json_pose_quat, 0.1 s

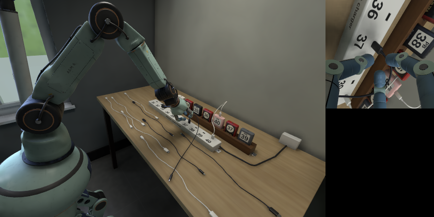R 597 -92 98, 66 2 -75, 75 -3 66, 20, tips 0 -18 146, 16 9 147, -16 9 147. Base. Camera 29 -621 556, 53 70 -48, 81 -59 3
{"arm": {"position": [0.597, -0.092, 0.098], "rotation": [0.237, 0.669, 0.654, 0.261], "gripper": 0.020, "thumb": [0.000, -0.018, 0.146], "index": [0.016, 0.009, 0.147], "middle": [-0.016, 0.009, 0.147]}, "base": [0.000, 0.000, 0.000]}

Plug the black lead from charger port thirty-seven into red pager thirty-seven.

{"arm": {"position": [0.576, -0.093, 0.121], "rotation": [0.252, 0.653, 0.678, 0.223], "thumb": [0.000, -0.018, 0.147], "index": [0.015, 0.009, 0.147], "middle": [-0.015, 0.009, 0.147]}}
